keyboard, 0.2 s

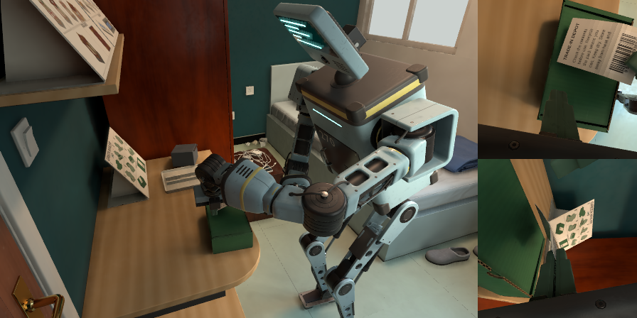R -23 629 851, -93 18 31, -21 -98 -5, 0. L -100 618 764, -6 94 33, 98 -1 21, 0. Base. Camera 1517, -1 49 87, 100 3 0

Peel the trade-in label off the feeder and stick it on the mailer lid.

R> f15 s3 q4 L> a2 f4 w22
